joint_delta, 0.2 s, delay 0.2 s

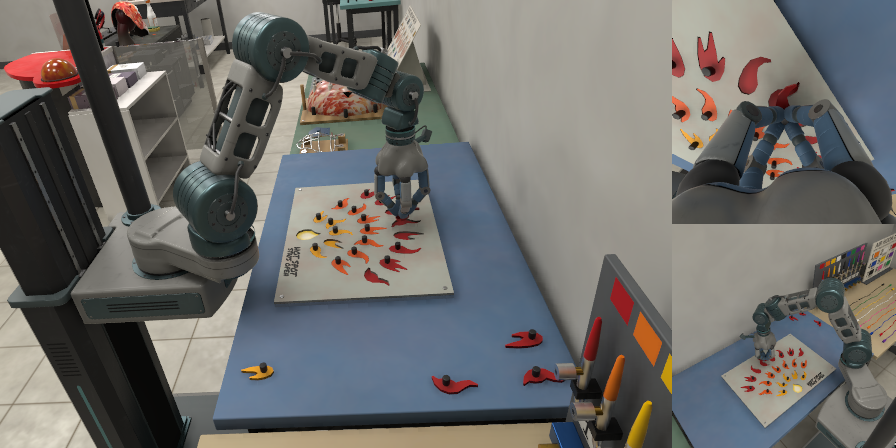R joints 31 -66 25 99 1 56 119, 531 140 60, 0 -1 -100, 10 -100 1, 6, tips 0 -11 157, 13 0 157, 0 14 157, -12 0 157. Torso joints 582. Base. Camera 459 -831 642, -7 84 -53, 100 2 -9

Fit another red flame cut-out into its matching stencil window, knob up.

R415518515490495493870494t500511494i485500492m500484491r516500491 B500500500
